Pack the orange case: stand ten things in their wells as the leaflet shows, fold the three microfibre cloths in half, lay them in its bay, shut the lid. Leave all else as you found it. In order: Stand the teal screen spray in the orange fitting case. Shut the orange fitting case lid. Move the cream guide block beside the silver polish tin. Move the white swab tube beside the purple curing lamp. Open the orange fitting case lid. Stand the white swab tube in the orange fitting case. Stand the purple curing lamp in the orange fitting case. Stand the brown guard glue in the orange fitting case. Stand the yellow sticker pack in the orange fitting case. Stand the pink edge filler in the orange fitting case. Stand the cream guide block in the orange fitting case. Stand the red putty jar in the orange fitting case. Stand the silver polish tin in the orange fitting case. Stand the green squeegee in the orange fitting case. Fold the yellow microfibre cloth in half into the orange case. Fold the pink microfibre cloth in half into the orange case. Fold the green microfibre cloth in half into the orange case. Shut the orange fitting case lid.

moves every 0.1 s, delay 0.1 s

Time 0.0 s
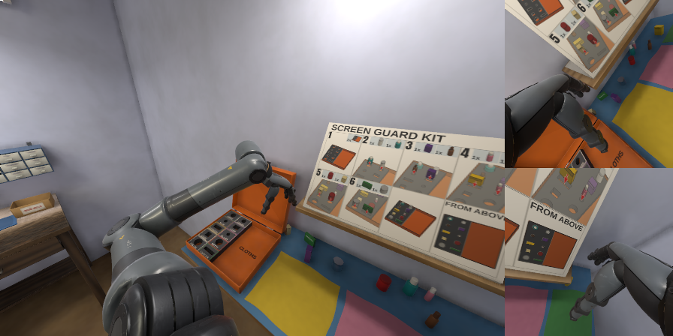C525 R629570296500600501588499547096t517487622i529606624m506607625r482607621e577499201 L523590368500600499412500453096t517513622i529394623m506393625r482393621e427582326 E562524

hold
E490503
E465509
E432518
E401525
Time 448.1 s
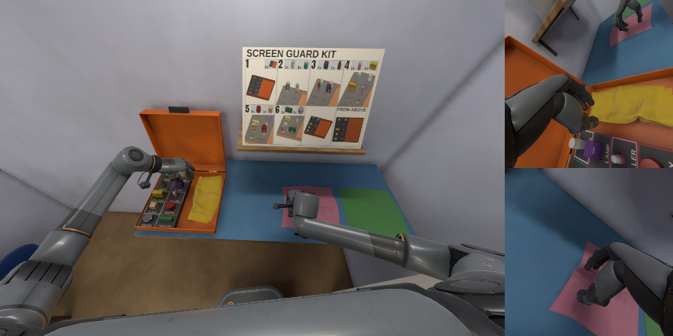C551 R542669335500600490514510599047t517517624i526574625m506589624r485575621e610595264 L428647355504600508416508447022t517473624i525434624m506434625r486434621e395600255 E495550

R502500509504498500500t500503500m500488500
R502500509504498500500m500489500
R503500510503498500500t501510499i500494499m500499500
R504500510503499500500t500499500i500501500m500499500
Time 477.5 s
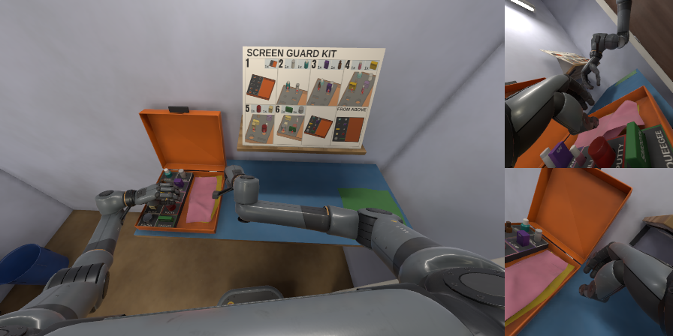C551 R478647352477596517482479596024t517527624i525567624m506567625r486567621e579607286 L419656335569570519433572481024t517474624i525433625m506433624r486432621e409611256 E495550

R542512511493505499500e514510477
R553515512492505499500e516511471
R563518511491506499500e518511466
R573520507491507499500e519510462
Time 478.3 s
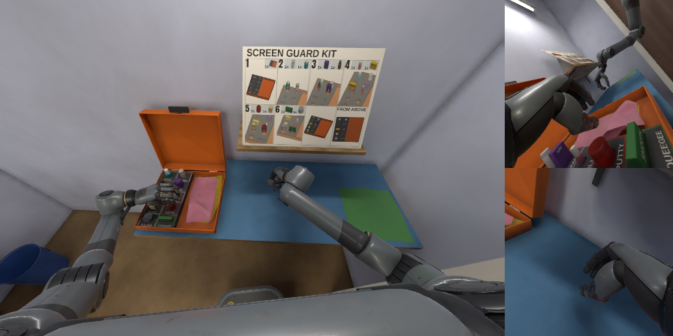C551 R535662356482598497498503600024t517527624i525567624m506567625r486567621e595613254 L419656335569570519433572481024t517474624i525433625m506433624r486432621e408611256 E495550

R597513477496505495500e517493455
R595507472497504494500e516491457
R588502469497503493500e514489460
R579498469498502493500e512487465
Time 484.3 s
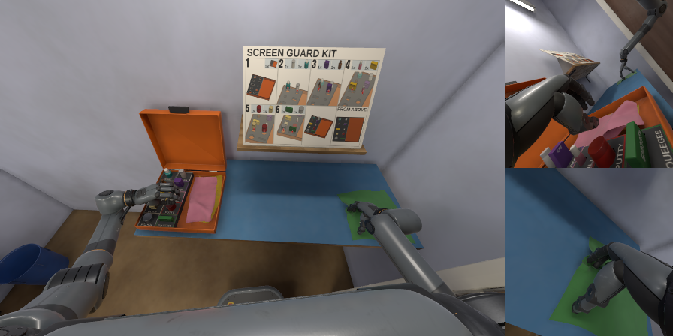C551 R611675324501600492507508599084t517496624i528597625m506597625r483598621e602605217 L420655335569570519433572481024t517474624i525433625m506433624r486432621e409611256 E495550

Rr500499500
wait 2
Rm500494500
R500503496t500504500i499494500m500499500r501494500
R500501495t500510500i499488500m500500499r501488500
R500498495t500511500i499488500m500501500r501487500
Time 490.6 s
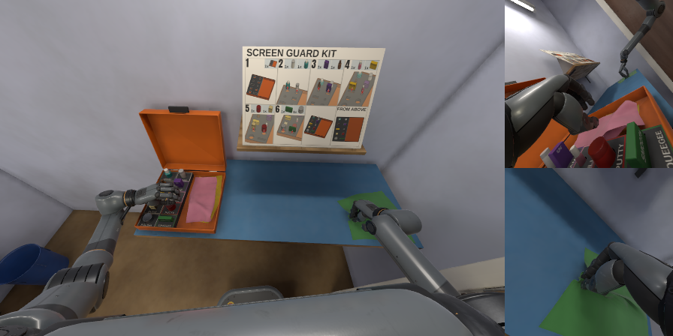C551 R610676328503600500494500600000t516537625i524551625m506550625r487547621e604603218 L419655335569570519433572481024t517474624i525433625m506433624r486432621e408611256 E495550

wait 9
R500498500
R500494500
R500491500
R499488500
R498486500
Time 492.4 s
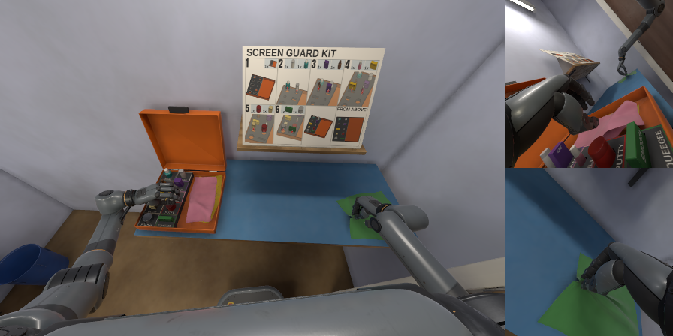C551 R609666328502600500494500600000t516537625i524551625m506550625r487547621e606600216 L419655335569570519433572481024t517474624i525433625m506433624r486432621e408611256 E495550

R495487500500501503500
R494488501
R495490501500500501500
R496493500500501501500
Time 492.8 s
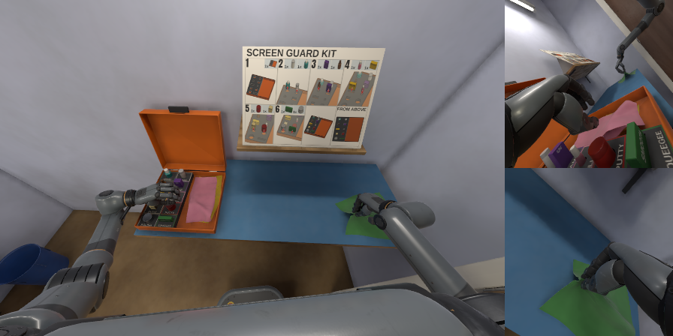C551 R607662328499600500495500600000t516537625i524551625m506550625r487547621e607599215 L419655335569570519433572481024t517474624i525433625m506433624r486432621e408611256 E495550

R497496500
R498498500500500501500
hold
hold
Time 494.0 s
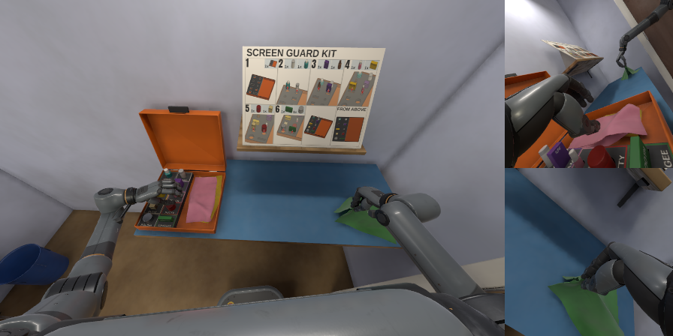C551 R599649328497600500495500600000t516537625i524551625m506550625r487547621e608597214 L422652336566574514432566468040t517481624i526425625m506425624r485424621e409613250 E495550

R483483501 L507494501492496502500
R482486501500500501500 L507494501492496501500e504503493
R481489501 L508494501491496501500e504503494
R480492501500500501500 L508494502492496502500
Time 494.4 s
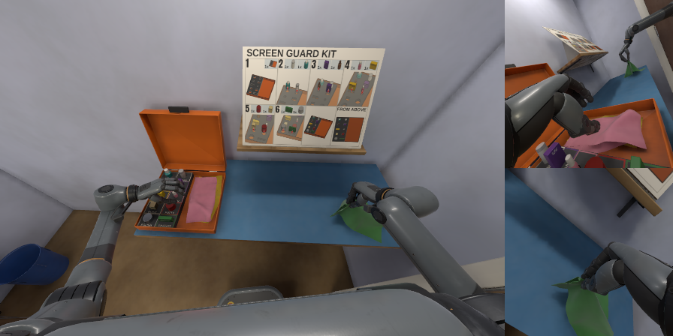C551 R592644328496600500496500600000t516537625i524551625m506550625r487547621e607598214 L425650336564577509433561457040t517481624i526425625m506425624r485424621e409614248 E495550

R479493501 L509494502492496502500
R478493501500500501500 L509495501492496502500
R477493502500500501500 L509495501492496502500
R476494502 L509496501492496502500
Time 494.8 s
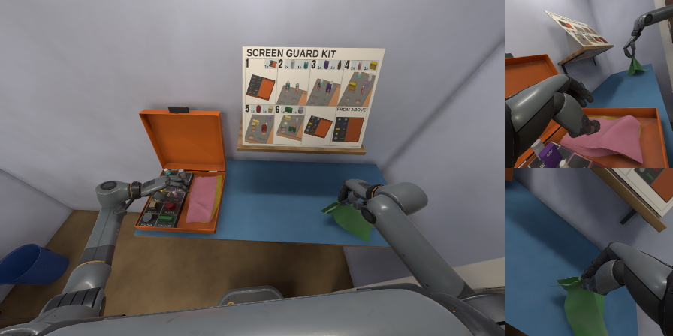C551 R582640329495600500496500600000t516537625i524551625m506550625r487547621e606601217 L429648337560580502434551444040t517481624i526425625m506425624r485424621e410615244 E495550

R475495501500500501500 L509497501492496501500
R474495501 L510497501492496501500
R474496501500500501500 L510497501492496502500
R474496502 L510497501492496502500
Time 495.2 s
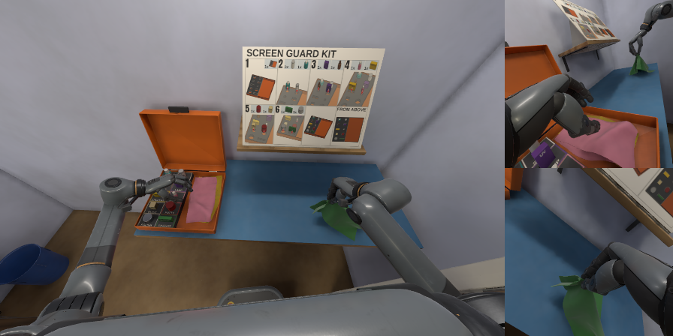C551 R570638329494600500496500600000t516537625i524551625m506550625r487547621e604604220 L433646337558581496437542435040t517481624i526425625m506425624r485424621e409615242 E495550

R475497502500500501500 L511498501492496502500
R475497502 L511499501492496500500
R475497501500500501500 L510500501492496498500
R475498501 L511501501492496497500
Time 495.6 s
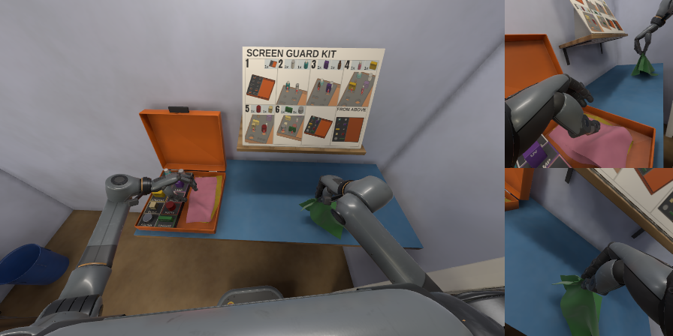C551 R561637330493600500496500600000t516537625i524551625m506550625r487547621e602607224 L437646337558581490440534427040t517481624i526425625m506425624r485424621e409615242 E495550

R475498501500500501500 L512501501493497496500
R476498501 L512500501493497495500
R476498501 L512500501493496495500
R475498502500499501500 L513501501493496495500e509505501
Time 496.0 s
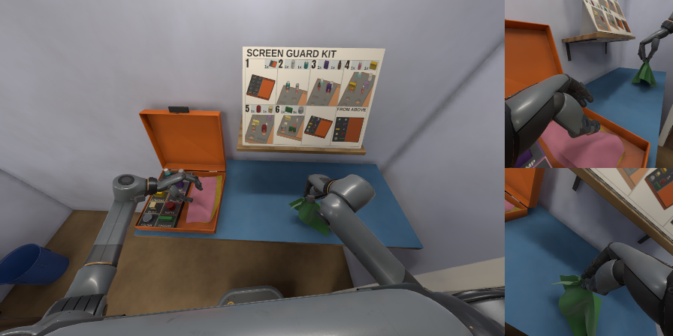C551 R548636330492600500496500600000t516537625i524551625m506550625r487547621e597612230 L443646337564575484447528420040t517481624i526425625m506425624r485424621e411616242 E495550

R475499501 L514501501493497495500
R476499501500500501500 L514501501493497495500
R476498501 L514501500493496495500
R475498501 L515501500493496495500
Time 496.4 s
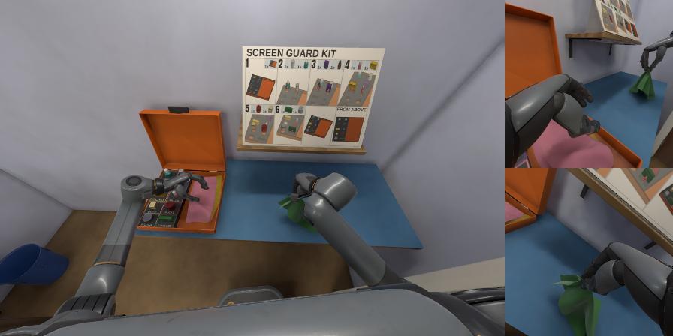C551 R539635330491600500495500600000t516537625i524551625m506550625r487547621e594614234 L449646338570569480453523415040t517481624i526425625m506425624r485424621e414618243 E495550

R475499501 L516501500493496495500
R475499501500500501500 L516502500492497495500
R475499501 L516502500492497495500
R476499501 L517502501493496495500
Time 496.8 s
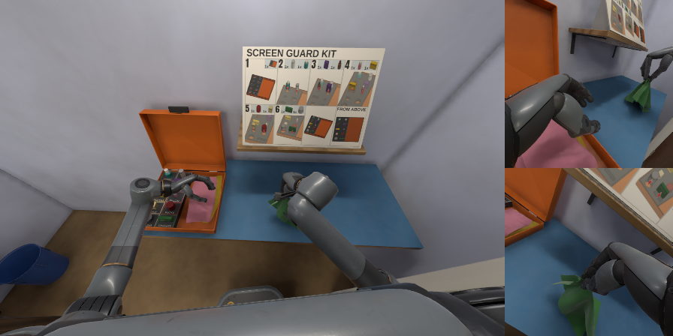C551 R526635331491600500496499600000t516537625i524551625m506550625r487547621e587619242 L457646338577559476460516410040t517481624i526425625m506425624r485424621e418619242 E495550

R475499501499500501500 L518502500493496495500
R475499501 L518502499493497495500
R475499501 L518502500493497495500
R476499502 L518503500493496495500e513504498
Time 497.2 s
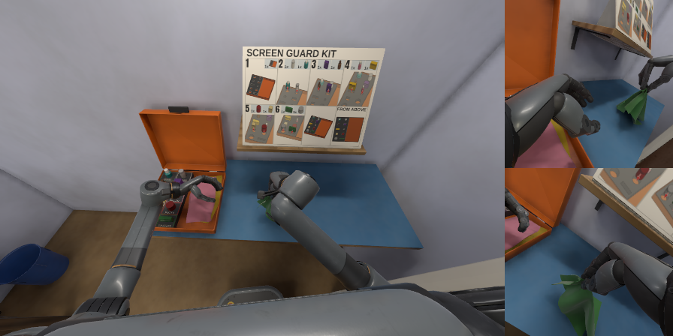C551 R515634331490600499496500600000t516537625i524551625m506550625r487547621e580621248 L465647338582550474466508407040t517481624i526425625m506425624r485424621e422621242 E495550

R476499501500500501500 L518503500493496495500
R479499501 L516503500494497496500
R483500501 L514502499495498497500
R488500500 L510501499496498498500
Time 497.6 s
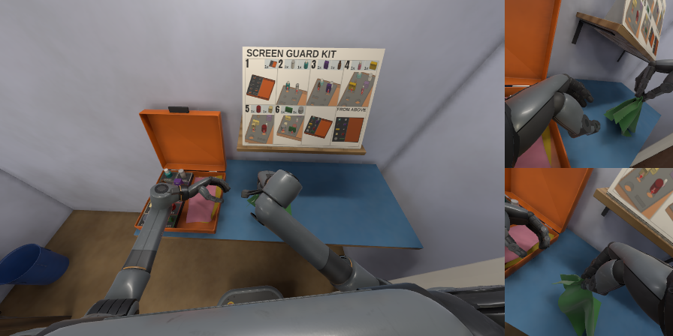C551 R506635332490599499496500600000t516537625i524551625m506550625r487547621e574623252 L473648338587543474470502405040t517481624i526425625m506425624r485424621e426622241 E495550

R491499500 L507501500498498498500
hold
R499500500
hold
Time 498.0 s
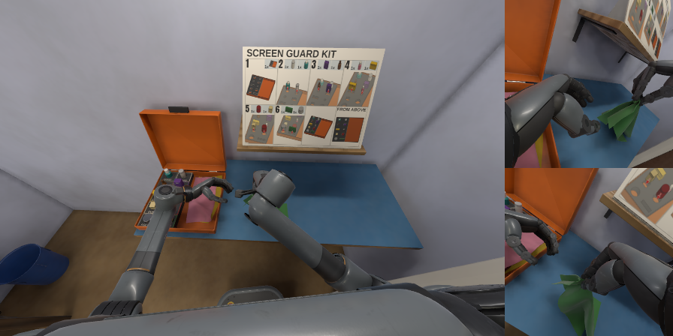C551 R504634332489599500496500600000t516537625i524551625m506550625r487547621e572623253 L474648338588541475472500404040t517481624i526425625m506425624r485424621e427623241 E495550

hold
hold
hold
L503502498
L505503497t500506500i501494500m500494500r499494500
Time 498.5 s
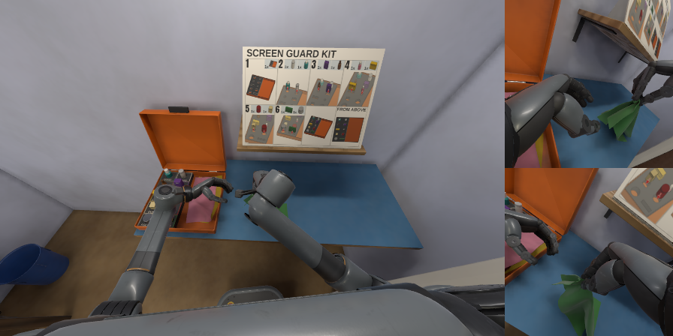C551 R504634332489599500496500600000t516537625i524551625m506550625r487547621e573623253 L475649337588541475472500404040t517481624i526425625m506425624r485424621e427623240 E495550

L508504496499499499500t500512500i501489500m500488500r499489500
L510505495499498498500t500512500i501488500m500488500r499488500e502502494
L512506495e499501493
R500500500 L513506495500499499500t500504500e502501494
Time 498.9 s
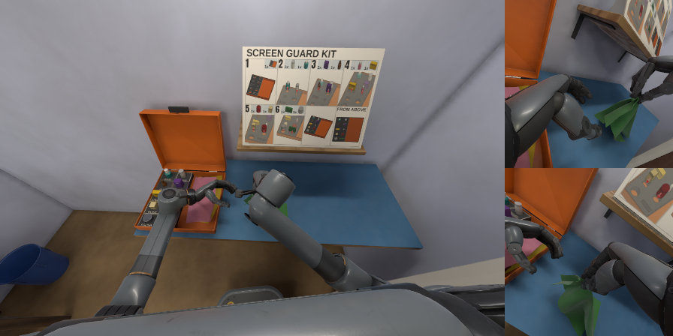C551 R504634332489599500496500600000t516537625i524551625m506550625r487547621e572623253 L479651336589539476474500404063t517493624i527413625m506413624r484413621e428623238 E495550

L514505496500499499500e505501495
L515505498500499499500e502501497
Re504499502 L515504498e498500499
L514504498e500500499
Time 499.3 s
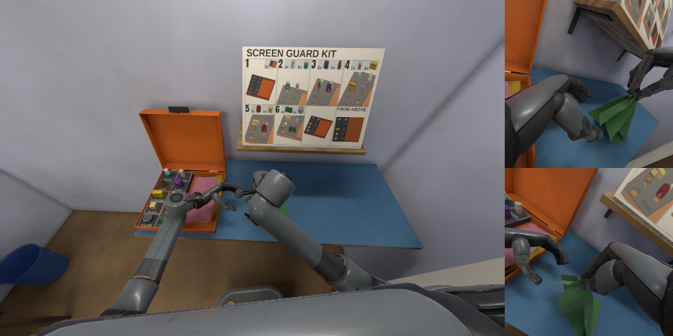C551 R504634332489599500496500600000t516537625i524551625m506550625r487547621e573623253 L485653334590538477475500403066t516495624i527412625m506412624r484412621e429624237 E495550

L515504499e504501500
L515504499
L514502499
L511502499e500499500
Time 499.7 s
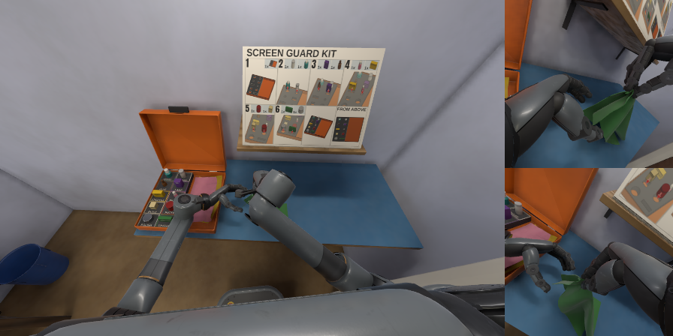C551 R504634332489599500496500600000t516537625i524551625m506550625r487547621e573622253 L491654334590538477475500403066t516495624i527412625m506412624r484412621e430624237 E495550

L508502499e496499501
L505501499e495499501
hold
hold
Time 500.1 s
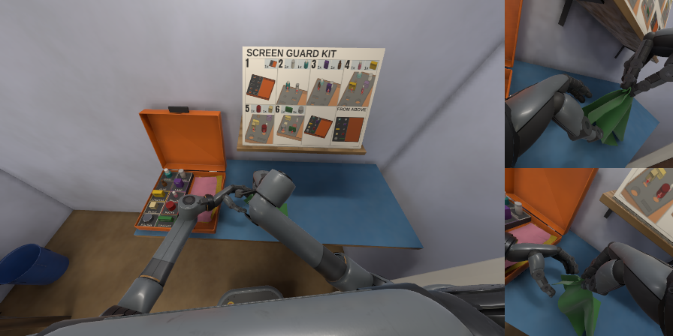C551 R504634332489599500496500600000t516537625i524551625m506550625r487547621e573622253 L494655334590538477475500403066t516495624i527412625m506412624r484412621e430624237 E495550

hold
Lt500494500i500505500m500506500r500505500
L500500501t500489500i499510500m500511500r501510500
Lt500488500i499511500m500512500r501511500
Lt500489500i499511500m500512500r501512500
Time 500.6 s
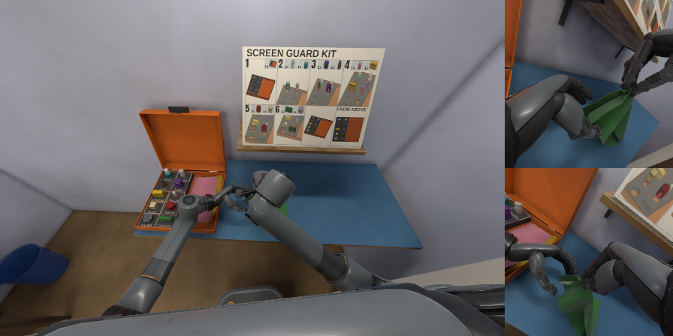C551 R504634332489599500496500600000t516537625i524551625m506550625r487547621e573622253 L494655334590538477475500403052t517488624i527419625m506419625r484418621e429624237 E495550

Lt500490500i499512500m500512500r501512500
Lt500491500i499513500m500511500r501513499
Lt500491500i499506500m500505500r501506499
Lt500497500i500505500m500504500r500505500
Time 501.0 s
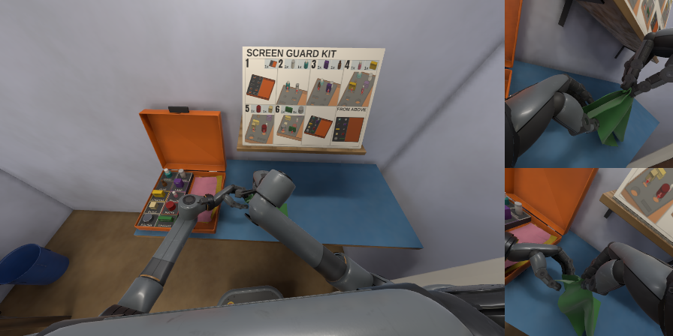C551 R504634332489599500496500600000t516537625i524551625m506550625r487547621e573622253 L494655334590538477475500403026t517476624i525433625m506433625r486433621e429624238 E495550

Lt500496500r500502500
Lt501496499i500505499r501506500
Lt501486496i499510497m500505498r501507500
Lt502482494i499512496m500507498r501507500
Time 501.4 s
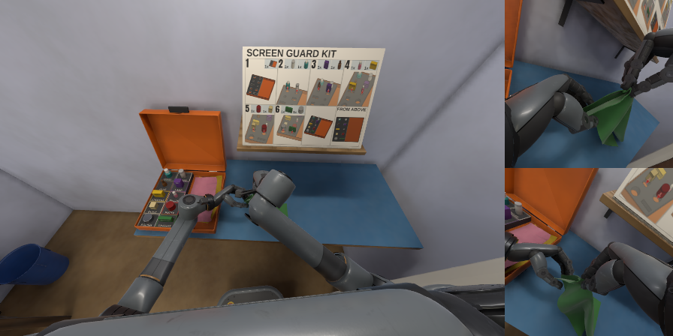C551 R504634332489599500496500600000t516537625i524551625m506550625r487547621e573622253 L494655334590538477475500403014t517469623i525439624m506437624r486439621e429624237 E495550

Lt501489497i499507498m500504499
Lt500499500i500501500
L499500501t500503502i500499501m500499501r500502500
Lt500504502r500502500
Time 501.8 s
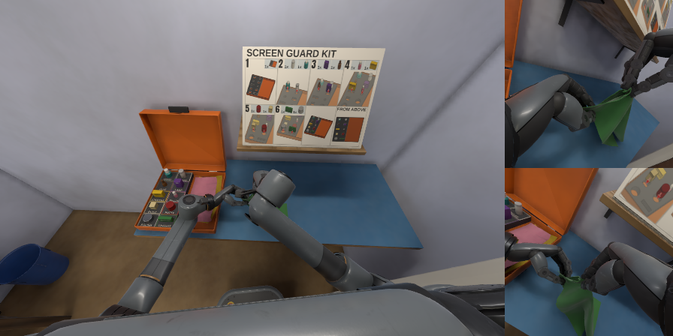C551 R504634332489599500496500600000t516537625i524551625m506550625r487547621e573622253 L494655334590538477475500403002t518461621i524444623m506441623r487443621e429624238 E495550

L499500501t500505502i500499501r500502500
Li500500501m500501501r500502500
L500500501r500502500
L500500501m500501500
L500500501m500501500r500502500
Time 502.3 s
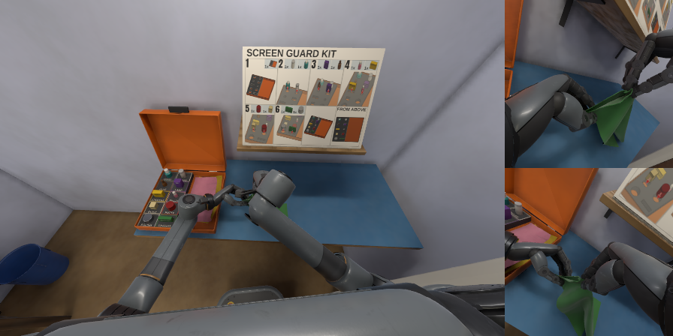C551 R504634332489599500496500600000t516537625i524551625m506550625r487547621e573622253 L494655334590538477475500403007t518466623i524443624m506441625r487446621e429624238 E495550

Lt499501500
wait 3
Lt500497500i500502500m500501500
Lt501493499i500504499m500502499
hold
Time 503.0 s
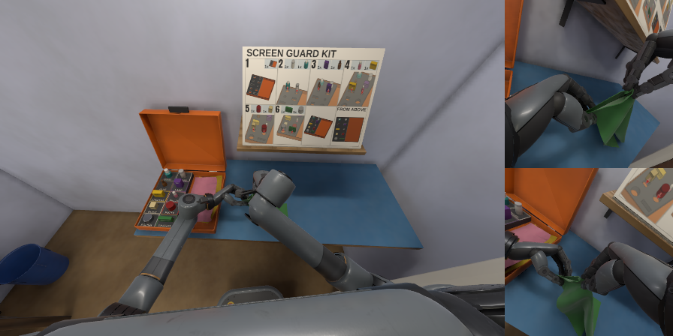C551 R504634332489599500496500600000t516537625i524551625m506550625r487547621e573622253 L494655335590538477475500403006t517466623i524444624m506442625r487448621e429624238 E495550

Lt501494498i500504499m500503499r500501500
hold
Lt500496499
Lr500501500
